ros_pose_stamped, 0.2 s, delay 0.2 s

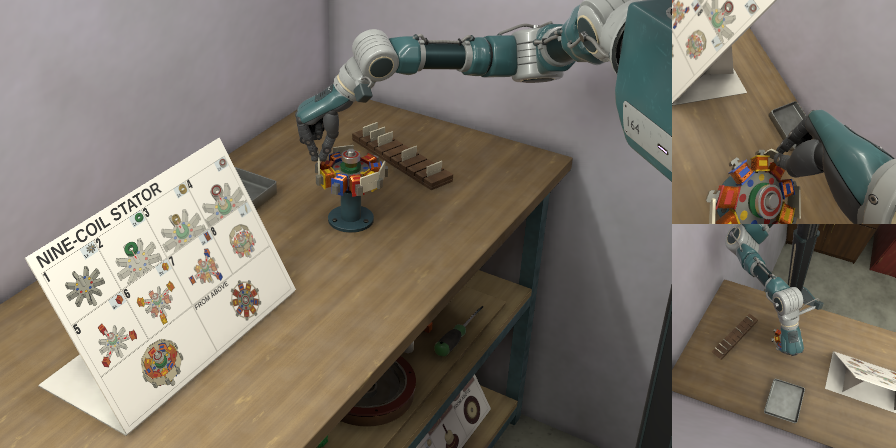R 452 -488 951, 1 1 -100, 94 -35 1, 0, tips 15 38 125, 17 51 126, 7 45 64, -10 42 57, -22 42 52. Base. Camera 895 1049 1858, -25 -80 -55, -95 30 -1
pose: {position: {x: 0.4522, y: -0.4881, z: 0.9514}, orientation: {x: -0.821, y: -0.571, z: -0.006, w: 0.001}}
gripper: {position: 0.0000}
thumb: {thumb_x: 0.0152, thumb_y: 0.0383, thumb_z: 0.1246}
index: {index_x: 0.0166, index_y: 0.0514, index_z: 0.1255}
middle: {middle_x: 0.0066, middle_y: 0.0447, middle_z: 0.0642}
ring: {ring_x: -0.0099, ring_y: 0.0419, ring_z: 0.0572}
little: {little_x: -0.0217, little_y: 0.0416, little_z: 0.0523}
base: {forward: 0.0000, left: 0.0000, turn_left: 0.000}

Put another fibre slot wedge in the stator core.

pose: {position: {x: 0.4513, y: -0.4880, z: 0.9417}, orientation: {x: -0.821, y: -0.571, z: -0.006, w: 0.001}}
thumb: {thumb_x: 0.0170, thumb_y: 0.0470, thumb_z: 0.1218}
index: {index_x: 0.0176, index_y: 0.0475, index_z: 0.1235}
middle: {middle_x: 0.0066, middle_y: 0.0448, middle_z: 0.0641}
ring: {ring_x: -0.0103, ring_y: 0.0414, ring_z: 0.0578}
little: {little_x: -0.0212, little_y: 0.0412, little_z: 0.0524}
